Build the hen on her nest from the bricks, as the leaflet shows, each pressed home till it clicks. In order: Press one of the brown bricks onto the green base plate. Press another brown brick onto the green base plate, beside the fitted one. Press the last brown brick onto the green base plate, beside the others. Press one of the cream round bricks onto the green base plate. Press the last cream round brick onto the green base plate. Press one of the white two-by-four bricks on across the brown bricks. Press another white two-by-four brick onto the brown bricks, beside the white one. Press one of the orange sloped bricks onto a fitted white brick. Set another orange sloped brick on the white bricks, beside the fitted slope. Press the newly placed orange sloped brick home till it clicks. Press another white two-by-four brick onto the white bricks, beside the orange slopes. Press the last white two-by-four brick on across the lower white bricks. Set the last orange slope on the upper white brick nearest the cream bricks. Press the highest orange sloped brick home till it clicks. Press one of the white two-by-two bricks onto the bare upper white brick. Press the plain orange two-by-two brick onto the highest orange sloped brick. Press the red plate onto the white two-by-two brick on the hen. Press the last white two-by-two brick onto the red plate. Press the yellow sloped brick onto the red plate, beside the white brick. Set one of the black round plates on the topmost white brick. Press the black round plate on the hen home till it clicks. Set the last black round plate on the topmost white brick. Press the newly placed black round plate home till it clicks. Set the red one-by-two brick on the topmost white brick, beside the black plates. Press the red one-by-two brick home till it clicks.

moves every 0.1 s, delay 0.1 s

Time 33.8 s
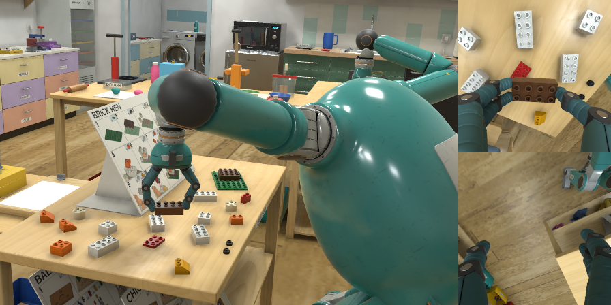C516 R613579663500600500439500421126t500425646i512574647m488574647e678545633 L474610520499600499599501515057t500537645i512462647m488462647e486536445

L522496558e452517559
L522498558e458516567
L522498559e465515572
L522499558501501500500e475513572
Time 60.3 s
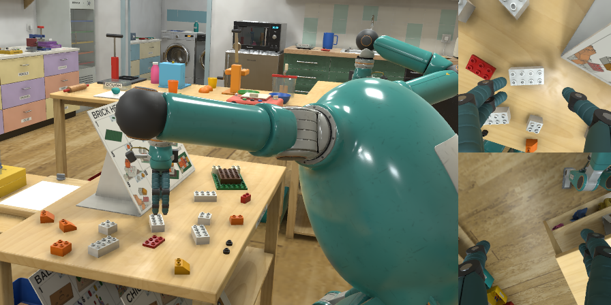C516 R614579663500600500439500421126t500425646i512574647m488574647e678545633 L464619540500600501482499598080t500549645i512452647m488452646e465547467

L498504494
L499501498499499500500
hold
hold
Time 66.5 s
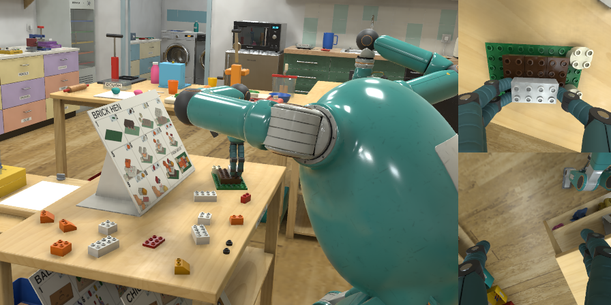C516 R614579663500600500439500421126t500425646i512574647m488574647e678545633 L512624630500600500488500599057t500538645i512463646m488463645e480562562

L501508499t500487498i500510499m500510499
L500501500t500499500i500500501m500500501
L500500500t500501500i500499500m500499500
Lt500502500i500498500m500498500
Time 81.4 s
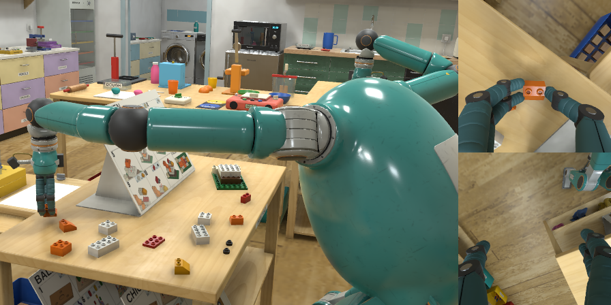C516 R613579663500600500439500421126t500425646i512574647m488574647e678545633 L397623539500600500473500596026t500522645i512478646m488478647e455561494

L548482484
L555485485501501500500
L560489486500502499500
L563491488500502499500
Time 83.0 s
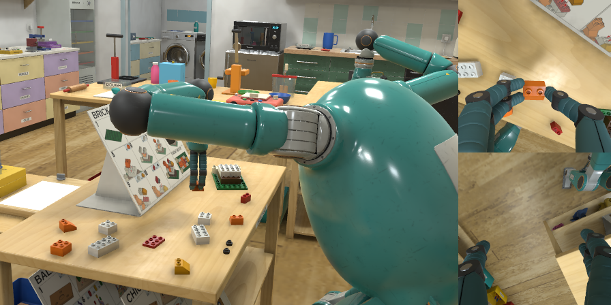C516 R613579663500600500439500421126t500425646i512574647m488574647e677545633 L487612565500600500482500598026t500522645i512478646m488478647e456552493

L527501558500502500500e506506569
L525501558501502500500
L524501559501502500500
L523502560501502500500
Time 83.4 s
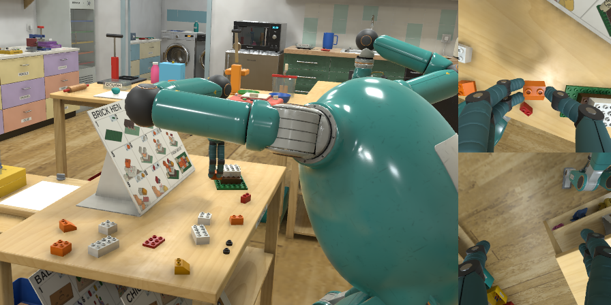C516 R613579663500600500439500421126t500425646i512574647m488574647e678544633 L498612590500600500485500599026t500522645i512478646m488478647e458555523

L522502559501502500500
L520502559501502500500
L517502554
L514503545501501500500
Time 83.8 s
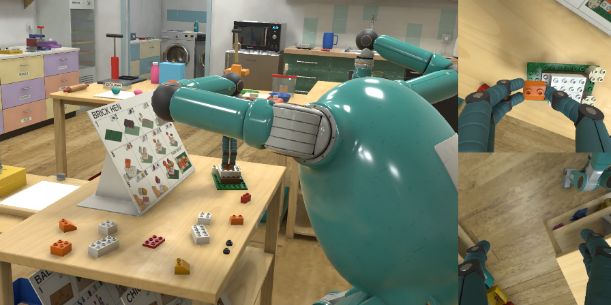C516 R613579663500600500439500421126t500425646i512574647m488574647e678544633 L507613616500600500487500599026t500522645i512478646m488478647e469557548

L510504534
L506503523
L503502512
hold
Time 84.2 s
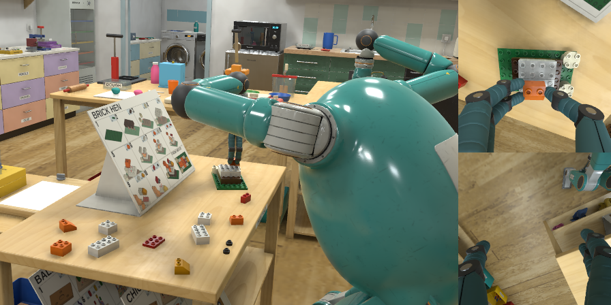C516 R613579663500600500439500421126t500425646i512574647m488574647e678544633 L511615629500600500488500599026t500522645i512478646m488478647e479557561

hold
L500501500
L501505500500501499500
L501508500500501498500
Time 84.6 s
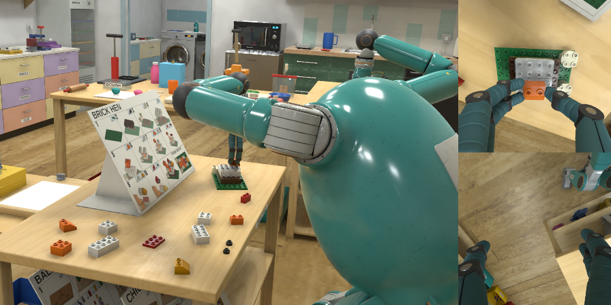C516 R613579663500600500439500421126t500425646i512574647m488574647e678545633 L511615630500600501488499599026t500522645i512478646m488478647e480558561

L500507500500501498500
L498503501
L498501500
L499501499
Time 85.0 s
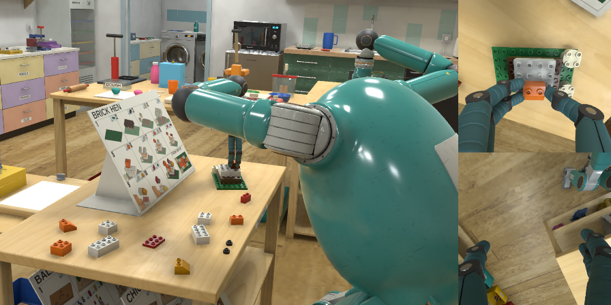C516 R613579663500600500439500421126t500425646i512574647m488574647e678545633 L511617630502600501489500599026t500522645i512478646m488478647e479559561

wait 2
L500501500t500487495i500509497m500511496
L500501501499499500500t500481492i500514495m500515494
Li500515496m500516495
L500501501t500480492m500517495
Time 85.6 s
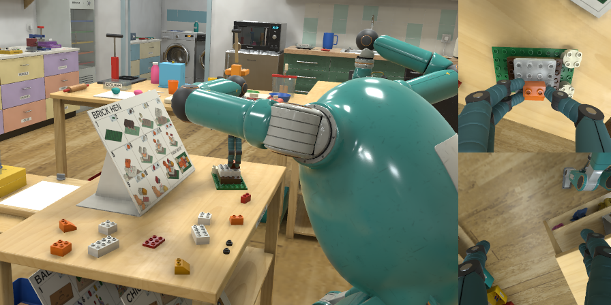C516 R613579663500600500439500421126t500425646i512574647m488574647e678545633 L511617630502600500489500599026t500521645i512478646m488478646e479560561

L500503500t500481492i500515495
L500505500
L501509499
L501511499499500500500
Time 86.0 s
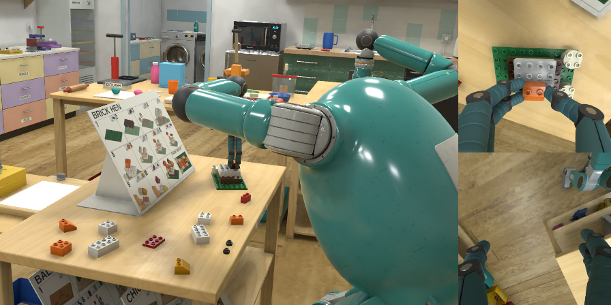C516 R614579663500600500439500421126t500425646i512574647m488574647e678545633 L511618630502600500489500599025t500521645i512478646m488478647e479560561

L501510499
hold
hold
L500504500t500490497i500508499m500508498
L500501500t500499500i500500501m500500501
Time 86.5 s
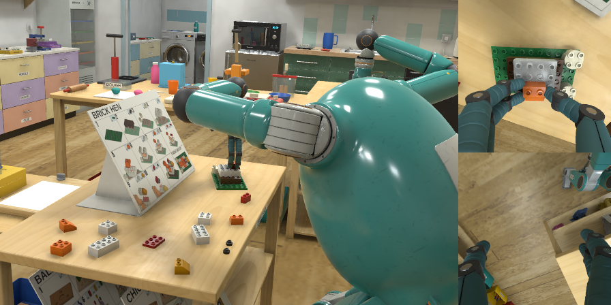C516 R614579663500600500439500421126t500425646i512574647m488574647e678545633 L511619630502600500489501599025t500521644i512478646m488479646e480560561

L500500500t500501500i500499500m500499500
Lt500502500i500498500m500498500
L500500500t500503499i500497499m500497499
L500497500t500504500i500496500m500496500
L499488498t500503500i500498500m500497500
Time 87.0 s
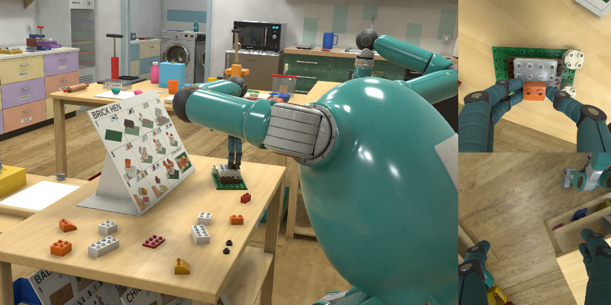C516 R613579663500600500439500421126t500425646i512574647m488574647e678545633 L511618630502600499489501599031t500524645i512476646m488476647e480560562

L497480492t500504500i500497500m500495500
L490478475500499500500t500506501i500495500m500494500
L482481458
L477486448500498500500t500504501i500496501
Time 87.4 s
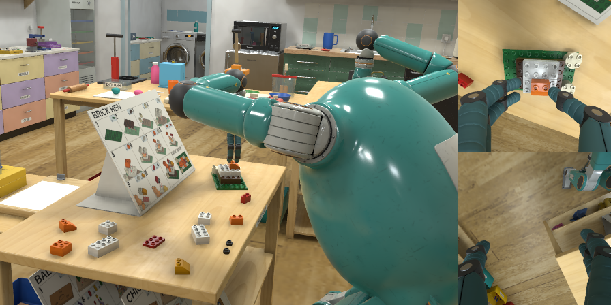C516 R614579663500600500439500421126t500425646i512574647m488574647e678545633 L509611625502600499488501599041t500529645i512472646m488471647e476556557

L476489445500496500500t500502500
L476492444499495500500e471491447
L476494445499495500500e476492446
L475494445499494500500
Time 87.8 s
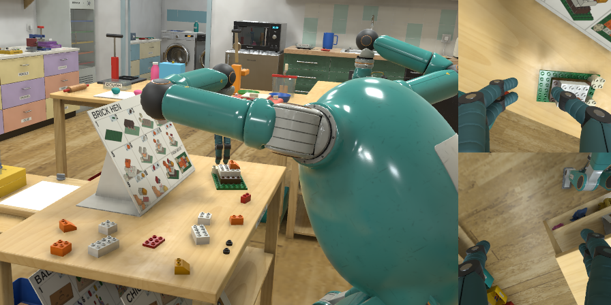C516 R613579663500600500439500421126t500425646i512574647m488574647e678545633 L499606602502600500483500599048t500533645i512468647m488468647e462553536

L474495444499494500500
L474497446499494500500
L472497446499494500500
L471497447499494500500
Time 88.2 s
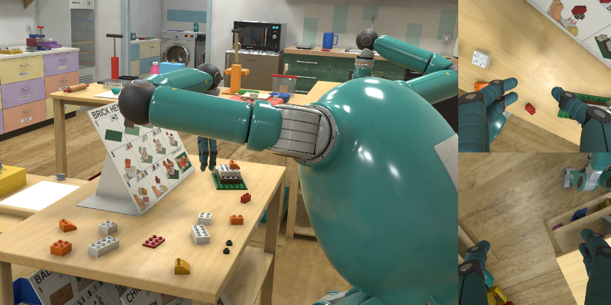C516 R613579663500600500439500421126t500425646i512574647m488574647e678545633 L489604578501600500474500597048t500533645i512468647m488468647e456551510

L470498448500494500500
L469499450500494500500e513489436
L466499451499494500500e519485440
L463499453499494500500
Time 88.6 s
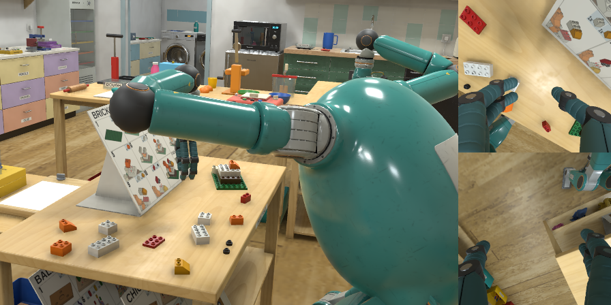C516 R613579663500600500439500421126t500425646i512574647m488574647e678545633 L476603555501600501465499594048t500533645i512468647m488468647e459548481

L460499455499494500500
L455501460500494500500
L452503466500494501500
L447504473499494501500
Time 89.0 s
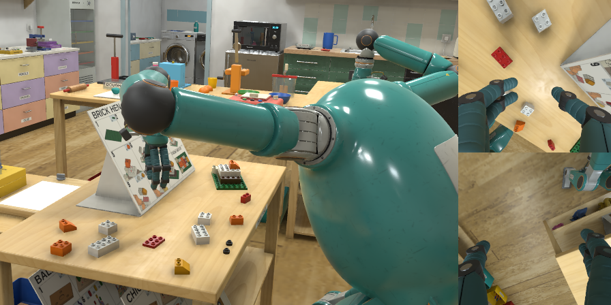C516 R613579663500600500439500421126t500425646i512574647m488574647e677545633 L459603535502600501457500590048t500533645i512468647m488468647e469543461

L445505481499494501500
L443509489500493501500
L442512496500493501500
L444516503500494501500
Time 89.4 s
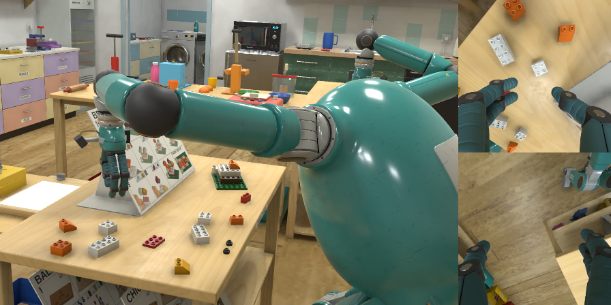C516 R613579663500600500439500421126t500425646i512574647m488574647e677545633 L436606526501600500449500586048t500533645i512468647m488468647e470544459

L448521508500495501500e482515529
L459524509500496501500e484515528
L471524508500496501500e488513523
L484522505
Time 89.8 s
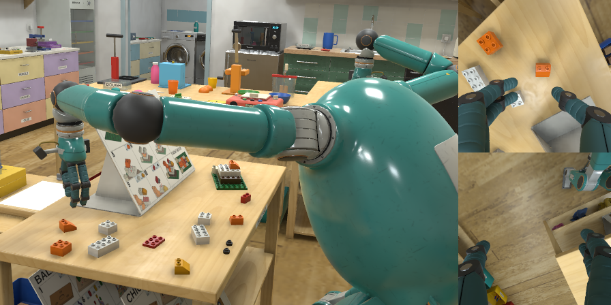C516 R613579663500600500439500421126t500425646i512574647m488574647e678545633 L414614527501600501442500582048t500533645i512468647m488468647e462551471

L493516504500499501500
L498509502
hold
hold
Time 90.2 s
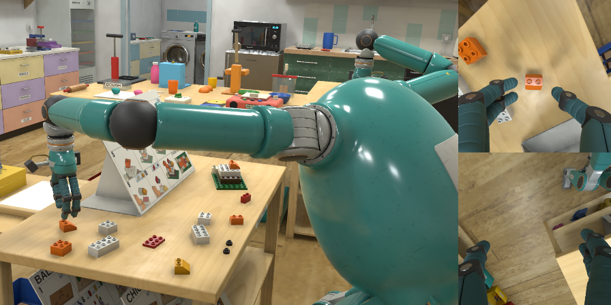C516 R613579663500600500439500421126t500425646i512574647m488574647e678545633 L409621528501600500440500580048t500533645i512468647m488468647e460554475

hold
L501507500500499501500
L502514499t500499500i500501500m500501500
L501517499t500496499i500504499m500503499
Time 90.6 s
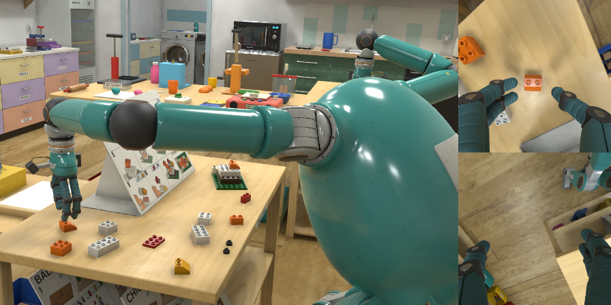C516 R613579663500600500439500421126t500425646i512574647m488574647e678545633 L409623529500600500439500580048t500533645i512468647m488468647e460555474

L500517500t500497500m500503500
L500514500t500496500i500505500m500505500
L500508500t500498500i500502500m500501500
L500503500t500494499i500505499m500505499
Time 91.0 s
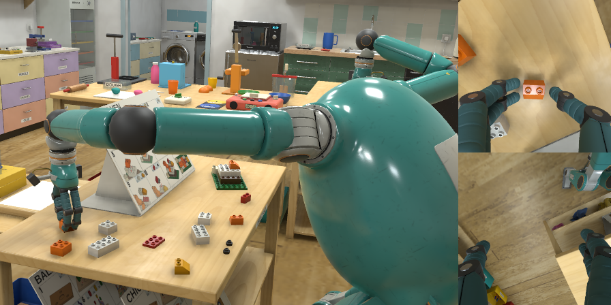C516 R613579663500600500439500421126t500425646i512574647m488574647e678545633 L410629528500600500439500580040t500529645i512472646m488472646e460557475

L500501500t500499500i500501500m500501500
Lt500496500i500503500m500504500
Lt500497501i500504501m500504501
hold
Lt500496500i500505500m500504500
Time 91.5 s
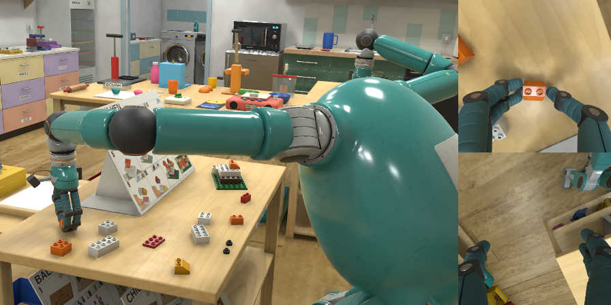C516 R613579663500600500439500421126t500425646i512574647m488574647e678545633 L410630528500600500439500580032t500525645i512476646m488476646e460557475

Lt500499500i500502500m500505500
Lt500498499i500502499m500502499
Lt500494498i500505498m500504498
Lt500489497i500508498m500507498
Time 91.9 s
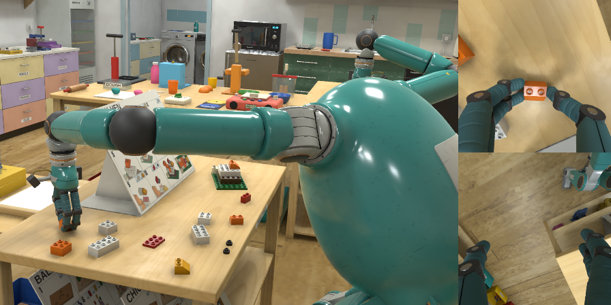C516 R613579663500600500439500421126t500425646i512574647m488574647e678545633 L410630528500600500439500580029t500524646i512478647m488478647e460557475

Lt500488497i500508498m500508498
hold
Li500509498
Li500509497
hold
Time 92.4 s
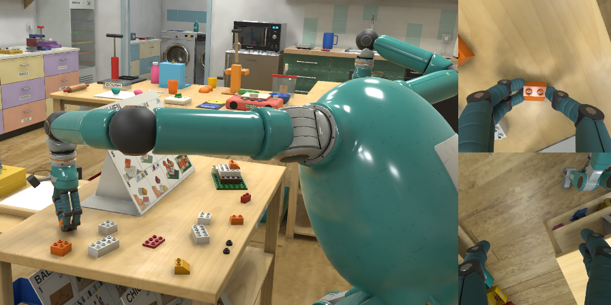C516 R613579663500600500439500421126t500425646i512574647m488574647e678545633 L410630528500600500439500580027t500522645i512478647m488478647e460557475

L500499500
L501490500
L505480500500502500500
L517471500500506500500
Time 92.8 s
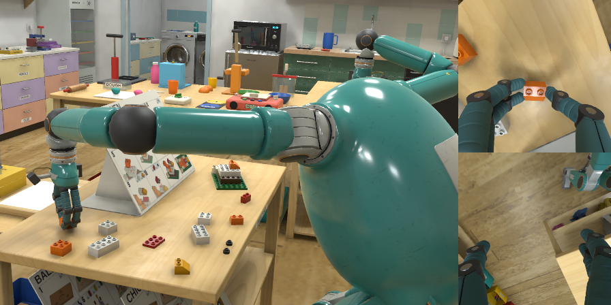C516 R613579663500600500439500421126t500425646i512574647m488574647e678545633 L410627528500600500440500580026t500522645i512479646m488478646e460557474

L530467501500510500500
L541470503500517500500
L548477506499525500500
L550484511499532500500
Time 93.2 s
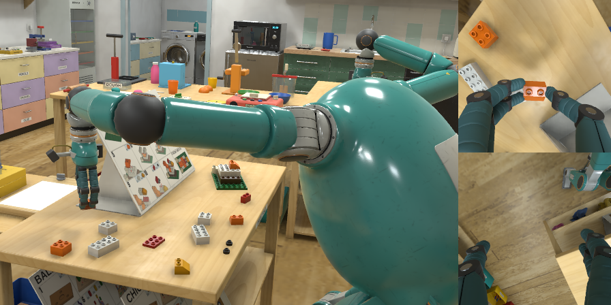C516 R614579663500600500439500421126t500425646i512574647m488574647e678545633 L424614529499600500457499590026t500522645i512479646m488478646e464550467

L551489516499538500500
L550492522500541499500
L547495527500541499500e494500513
L545497533500543499500e489503523
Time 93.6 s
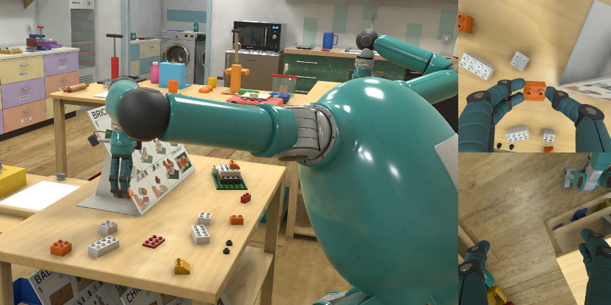C516 R613579663500600500439500421126t500425646i512574647m488574647e678545633 L445609538499600500512500599026t500522645i512479646m488478646e466547464

L543498537500543500500e486507531
L539499540500542500500e485508538
L536499542500542500500
L534499544500542500500
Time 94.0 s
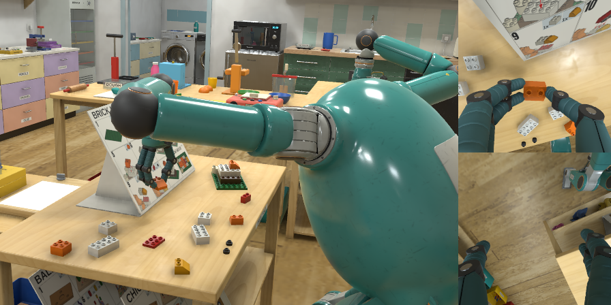C516 R613579663500600500439500421126t500425646i512574647m488574647e677545633 L463609554499600500569500572026t500522645i512479646m488478646e460549477

L532500545500542499500
L530500546500542499500
L529500547500542500500
L529501548500542500500
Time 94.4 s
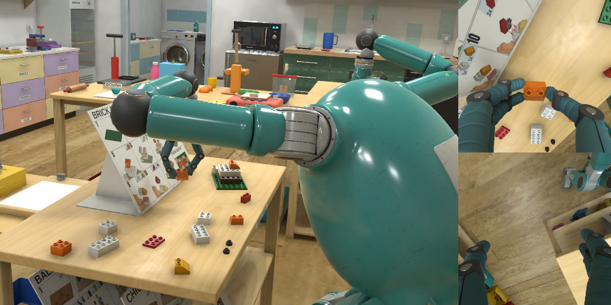C516 R613579663500600500439500421126t500425646i512574647m488574647e677545634 L477608574500600501599500517026t500522645i512479646m488478646e455554499

L528501549500542500500e507503555
L527501549501543500500
L526501548501542500500
L526503548500542500500
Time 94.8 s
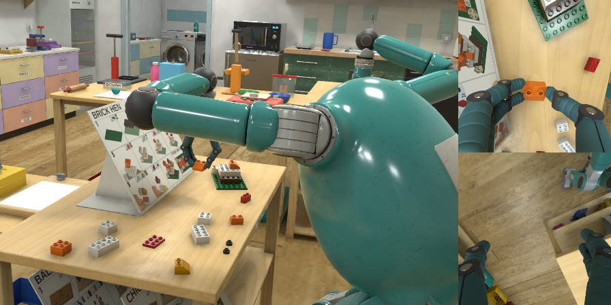C516 R613579663500600500439500421126t500425646i512574647m488574647e678545633 L488609595501600501589500454026t500522645i512479646m488478646e458556524

L525502548501542500500
L525502548501541500500
L523502544501537500500
L519502537501531500500
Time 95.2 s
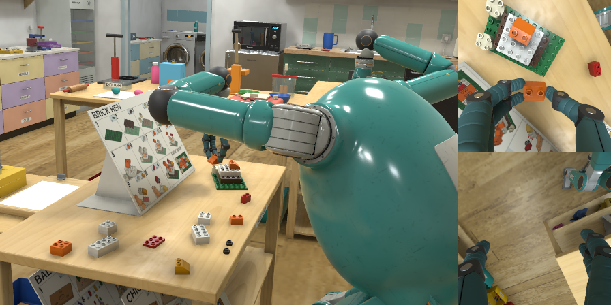C516 R613579663500600500439500421126t500425646i512574647m488574647e678545633 L499610616501600500546499411026t500522645i512479646m488478646e467558546

L514503530501524500500
L510503521501516500500
L507503513501510501500
L503502506
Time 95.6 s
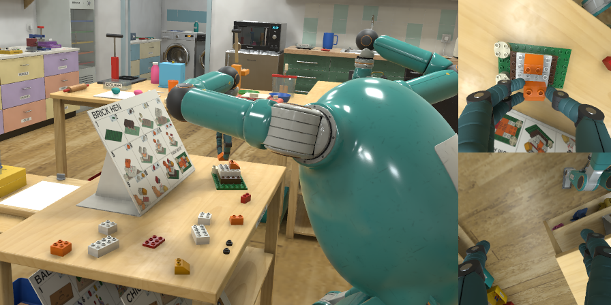C516 R613579663500600500439500421126t500425646i512574647m488574647e678545633 L504611628502600500516500401026t500522645i512479646m488478646e476559558

L501501502500501500500
hold
hold
L500505499499500501500
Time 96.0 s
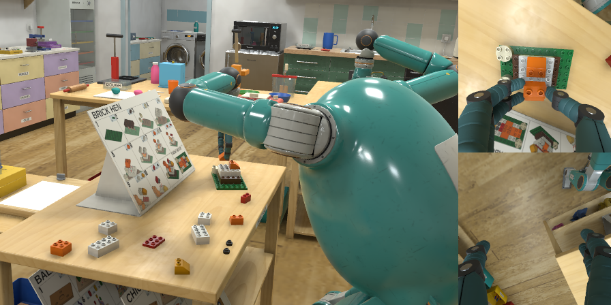C516 R613579663500600500439500421126t500425646i512574647m488574647e678545633 L505611629501600500514500401026t500522645i512479646m488478646e478559560

L500510499498500501500
L502512500
L503510500
L502509500
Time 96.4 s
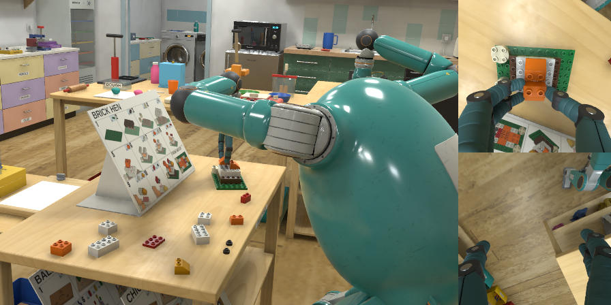C516 R613579663500600500439500421126t500425646i512574647m488574647e678545633 L505615629500600498514498401026t500522645i512479646m488478646e478560560

L501508500
L500506500
L500503501
hold
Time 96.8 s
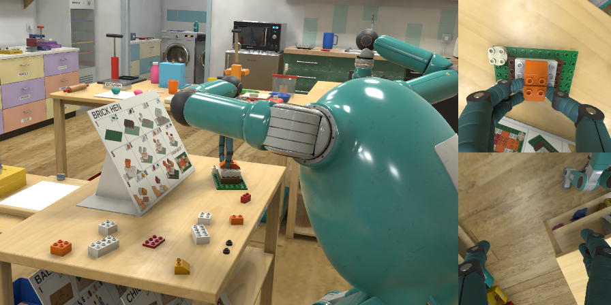C516 R613579663500600500439500421126t500425646i512574647m488574647e678545633 L506618629500600498514498401026t500522645i512479646m488478646e479562560

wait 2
L500504500t500483493i500512496m500512496
L500506500t500480491i500515495m500515495
L500509499
L500512499499500500500m500515495
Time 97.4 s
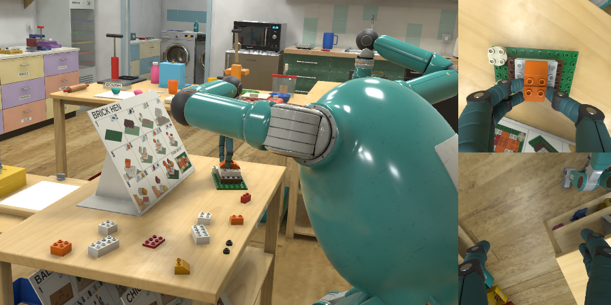C516 R614579663500600500439500421126t500425646i512574647m488574647e678545633 L506618629500600498514498401025t500522645i512479646m488479646e479562560

hold
L500510499
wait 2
L500505499t500490497i500508498m500508498
L500502500t500500501i500501500m500501500
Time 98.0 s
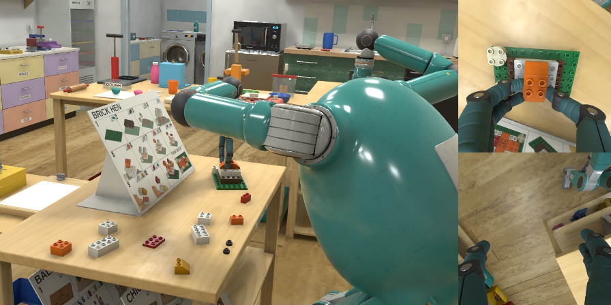C516 R614579663500600500439500421126t500425646i512574647m488574647e678545633 L506619629500600499514499401025t500522644i512479646m488479646e479562560

L500501500t500502500i500499500m500499500
L500501500t500502500i500497500m500497500
L500500500t500503499i500496500m500496500
L500499500
L500494500i500497500m500497500
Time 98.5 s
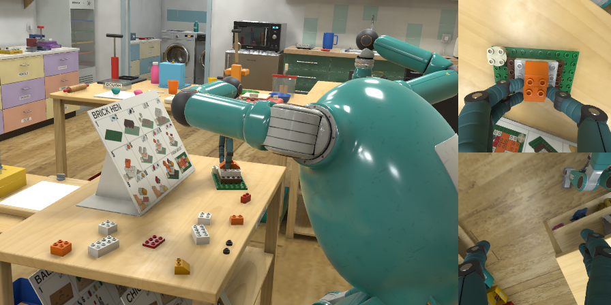C516 R613579663500600500439500421126t500425646i512574647m488574647e678545633 L506619629500600498514498401031t500525645i512477646m488476646e479562561

L500489500t500501500i500497500m500498500
L500488500t500502501m500498500
L500489501t500502501
L500493504502500500500t500502501i500499501m500499501
